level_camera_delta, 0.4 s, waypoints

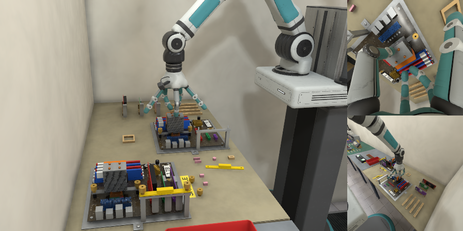R 7 414 1091, 2 100 1, -15 -1 99, 41, tips 0 -48 146, 109 -36 132, 11 14 144, -12 16 144, -110 -36 132. Base. Camera 1332, 0 38 93, 100 -1 0

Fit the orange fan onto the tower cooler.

R500500501500500500478t500512497i490503507m497495498r503496498l511503508 B500500500
